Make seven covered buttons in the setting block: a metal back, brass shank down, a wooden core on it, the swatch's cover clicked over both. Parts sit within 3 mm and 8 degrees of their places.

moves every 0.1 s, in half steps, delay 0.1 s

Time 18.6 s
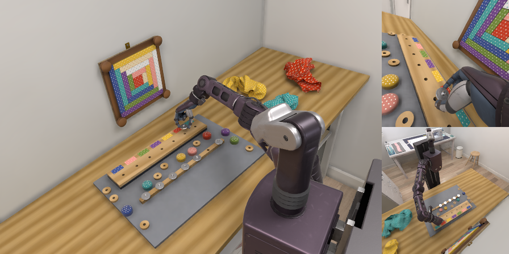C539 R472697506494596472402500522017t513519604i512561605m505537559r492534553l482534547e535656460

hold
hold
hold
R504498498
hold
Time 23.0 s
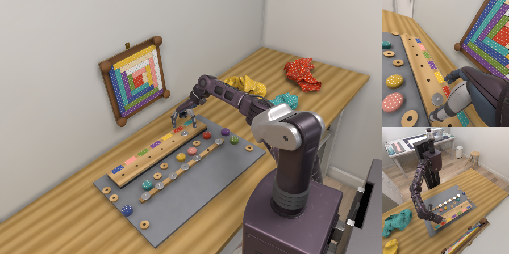C539 R474695503495597476402500521066t513501605i520579606m505580605r492534555l482533550e545656462

R583494461515514497500t500507500i500491500m500489500
R587502458516512496500i500495500m500495500
R585510457515512495500t500501500i500499500
R582520458515512495500t500504500i500500499m500499500r500500499l500500499
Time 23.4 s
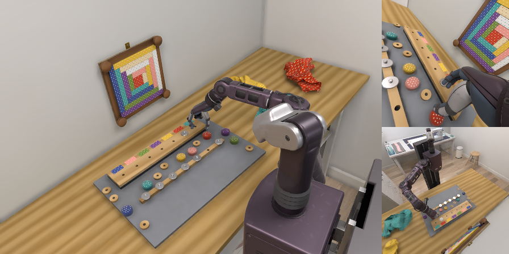C539 R491693497496599489405500531044t513511605i520568605m505568605r492534555l482533550e571653460

R571530465514512496500t500499500i500499500m500499500r500501500l500500501
R552534475514510496500t500502500i500498500m500498500r500500499l500500499
R531536483508508498500t500499500i500499500m500499500r500500501l500500501
R509536492i500499500m500499500
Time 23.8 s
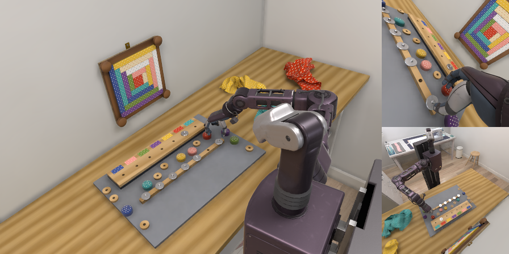C539 R506699490498600500408499539043t513512605i520567605m505567605r492534555l482533550e588646454

R502534497
R498528499501500498500
R498518499
hold
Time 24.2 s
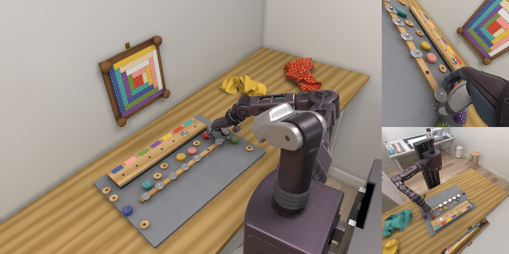C539 R507706489499600501409498540042t513512605i520566605m505567605r492534556l482533550e588647454

R499502497
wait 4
R498498499
R497498498
R497500498
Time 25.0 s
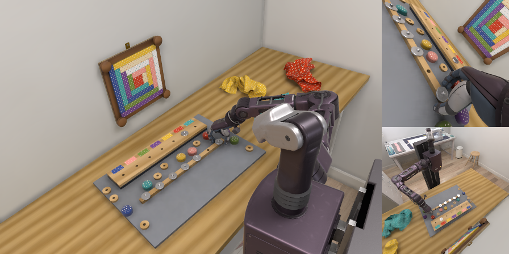C539 R507707490499600501409499540042t513512605i520566605m505567605r492534556l482533550e588647454

hold
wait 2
Rt500505500i500495500m500495500
R498500499500502500500
R498500499500504500500i500495500m500495500
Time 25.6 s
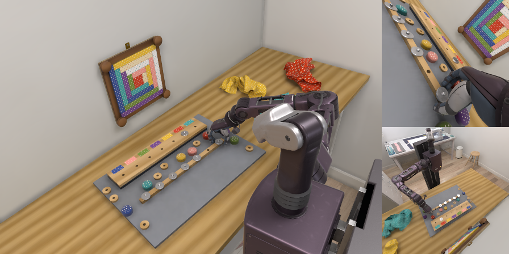C539 R507707489499600501409499541038t513514605i520564605m505564605r492534556l482533550e588647454

R498498499500504500500t500504500i500495500m500495500
R499498497500504500500t500504500i500495500m500495500
Rt500504500
R501492498500502500500i500499499m500499499r500500499l500500499
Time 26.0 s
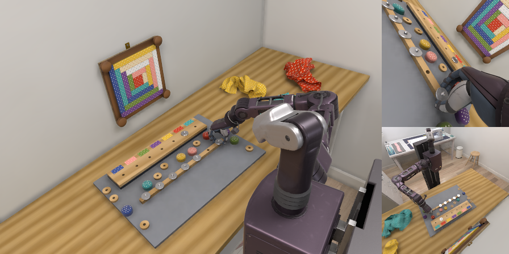C539 R507707490499600501410499543029t513518605i520559605m505559606r492534556l482533550e588647454

R500484500t500506499m500498499r500500497l501500498
R498472499i500499500
R495462501t501507498i499496500m500496499l501500498
R476456521r500500498l500500498
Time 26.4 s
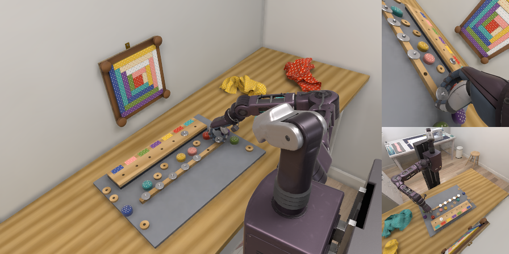C539 R507703490499600501410499544028t513519605i520559605m505559605r492534554l483533549e588647454

R456458544500498500500m500495499r500500498l500500498
R440468560500496500500t500506499r500500498l500500498
R434480566e419530527
R431490566502498501500
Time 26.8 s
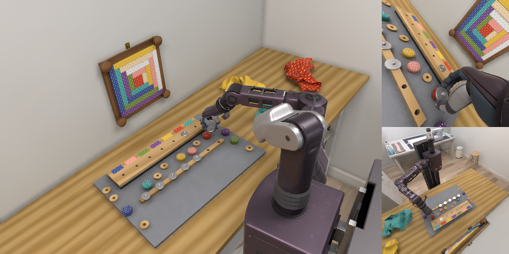C539 R498696499499600500409499542027t513519604i520558605m505558605r492534551l482533546e580651457

R433498567502498501500m500497499r500501499l500501499
R443506557
R457510542503498499500
R478508522
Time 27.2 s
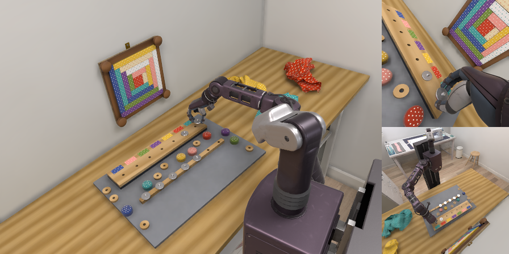C539 R485696512499600500409499541027t513518604i520558605m505558605r492534550l482534545e561656462

hold
hold
hold
hold
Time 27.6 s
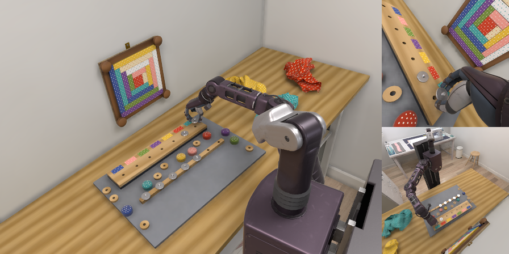C539 R484697514499600501409498540027t513518604i520558605m505558605r492534550l482534545e556657462

hold
hold
hold
R500498496
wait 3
R498512499
R498524499
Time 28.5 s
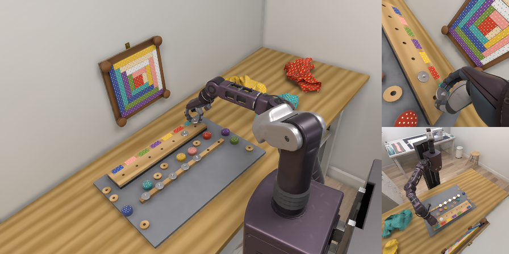C539 R484697514499600501409498540027t513518604i520558605m505558605r492534550l482534545e556657462

R498526499
R498518499
R499514497
R500510496500500500500
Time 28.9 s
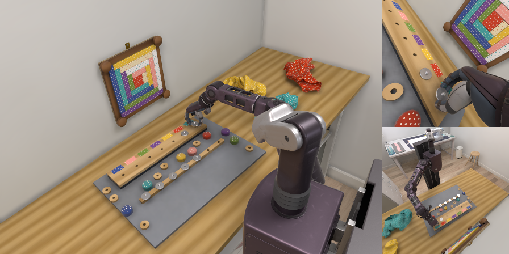C539 R483702514499600501409498540027t513518604i520558605m505558605r492534550l482534545e555658462

hold
R501500498
hold
hold
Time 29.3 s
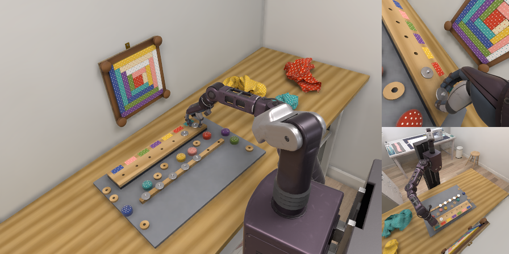C539 R483703514499600501409498540027t513518604i520558605m505558605r492534550l482534545e555659462

hold
R499498497500498500500t500504500i500499500m500498500
Rt499500500i500499500m500499500
R499498497500496500500t500498500i500502500m500502500
R499496497t500496500i500504500m500504500
R499486497500496500500t500494500i500508500m500508500r500500501l500500501
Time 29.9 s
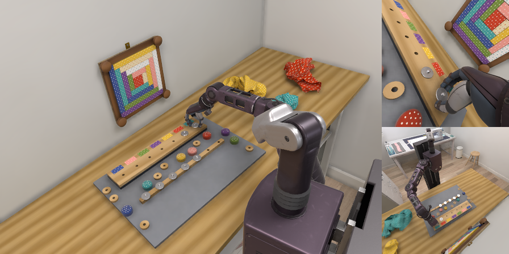C539 R483703514499600501408498539029t512517605i520559606m505559606r492534550l482534545e555659462

R501474491t500496500r500499502l500500502
R502470462m500504500r500499504
R503472428l500500502
R505480404500502500500
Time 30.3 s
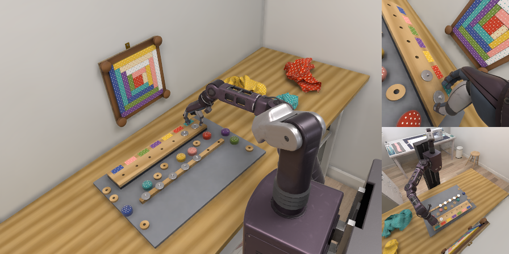C539 R483699512499600501407498537041t512512605i520566606m505566606r492534552l482534547e557658462

R505488396r500500501l500500501
R503496395500502500500r500500501l500500501
R500502396l500500501
R502506397498502499500l501499502
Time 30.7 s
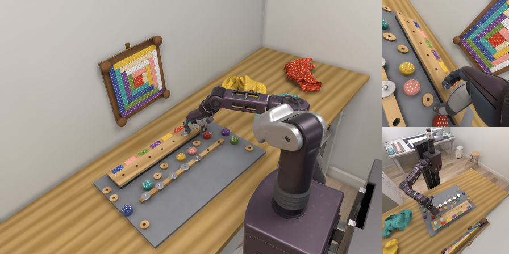C539 R484697492499600502408498539042t512512605i520566606m505566606r492533555l482534548e569655460

R503512400
R502518418497502501500
R501522438
R501528466e505500499
